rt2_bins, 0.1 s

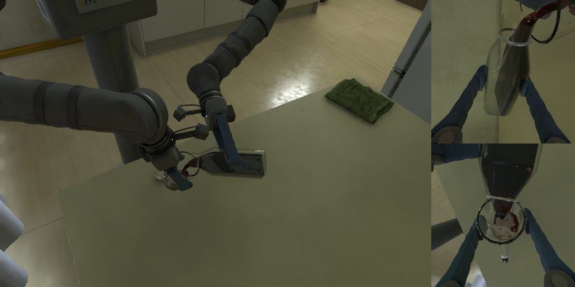R 573 -80 122, -7 32 -95, 92 -34 -18, 66. L 657 14 158, 88 -32 -35, -30 18 -94, 57. Camera 973 -298 703, -53 43 -73, 61 79 2

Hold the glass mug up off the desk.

0 128 128 128 128 128 128 134 128 128 128 129 128 127 148
